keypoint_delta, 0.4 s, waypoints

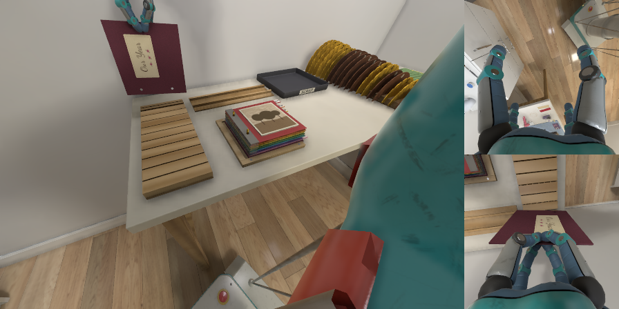R -204 51 454, -5 99 -12, -88 1 47, 1, tips 0 -6 122, 7 0 123, 0 8 122, -7 0 123. L -519 -100 -222, 0 100 -1, 71 1 71, 126, tips 0 73 123, 73 0 123, 0 -73 123, -73 0 123. Base. Head -45 46. Camera 247, 0 72 70, 100 0 0

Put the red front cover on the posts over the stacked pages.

R592482513440471431454474434t500527476i461500459m500463461r539500460 L500500500500501500500500500 B500500500 E501500
